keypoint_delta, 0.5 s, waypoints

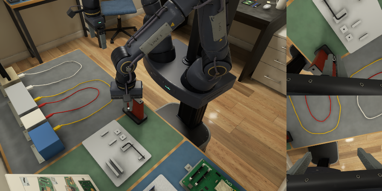R -211 462 793, 0 100 0, -57 0 82, 110. L -62 574 483, 0 100 0, -100 0 -3, 7. Base. Camera 699, -1 72 69, 100 1 0

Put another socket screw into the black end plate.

R500500500500500500500500500 L525475515513500487487500513 B500500500
